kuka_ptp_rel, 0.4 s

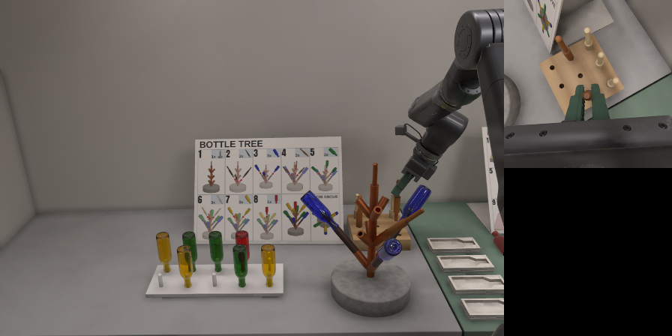R joints 47 55 63 34 53 -80, 540 -447 144, 48 13 -87, 26 -97 -1, 9. Torso joints 491. Base. Camera -10 685 712, 64 -67 -37, -73 -68 -5

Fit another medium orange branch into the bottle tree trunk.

PTP_REL {A1 -2.88, A2 -3.07, A3 -1.23, A4 -3.56, A5 11.72, A6 11.39}
GRIP(0.5)
